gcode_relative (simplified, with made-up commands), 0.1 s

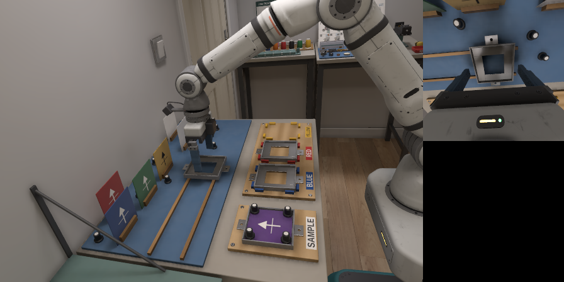R 634 -9 63, 1 0 -100, -6 -100 0, 110. Base. Camera 403 676 506, 25 -84 -48, -97 -21 -13

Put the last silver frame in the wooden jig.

G91 G1 X0.4 Y0.2 Z-8.3
